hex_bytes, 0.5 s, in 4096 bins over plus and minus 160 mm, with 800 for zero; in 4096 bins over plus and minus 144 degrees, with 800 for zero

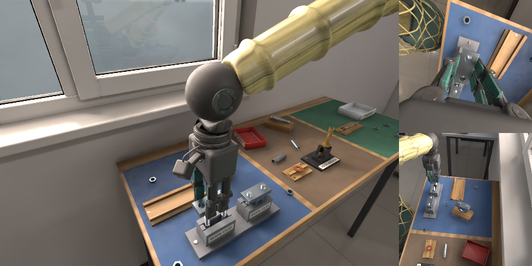R 21 337 298, 0 100 -1, -51 1 86, 32. Camera 465, 0 51 86, 100 1 0

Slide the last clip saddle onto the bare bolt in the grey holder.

779806848800800800C9D
